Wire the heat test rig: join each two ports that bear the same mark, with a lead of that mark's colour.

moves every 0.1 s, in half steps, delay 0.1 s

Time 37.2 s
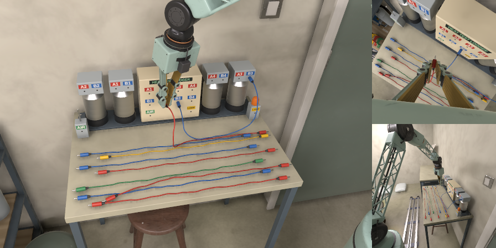C540 R494661474484598515582505557012e595520407

R554532560504536494500
R535538568504534494500
R515534570504530496500
R501524564504524496500
R496514546504514498500
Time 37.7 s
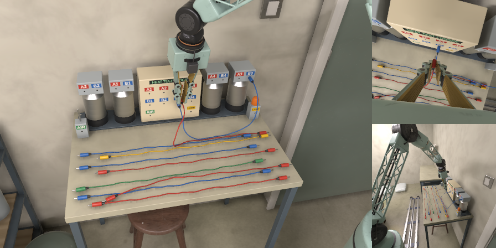C540 R507668490493598520596501528012e594523415

R494506530
R496500516
R500500508502500500500
R500502502
hold
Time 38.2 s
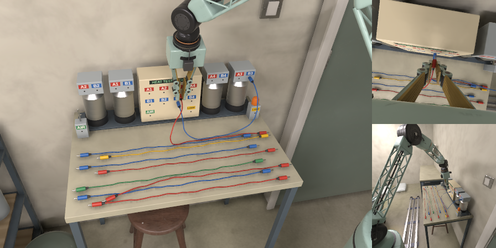C540 R506670498495598522598500522012e591527419

hold
hold
R498500508
R498500514
R498500516
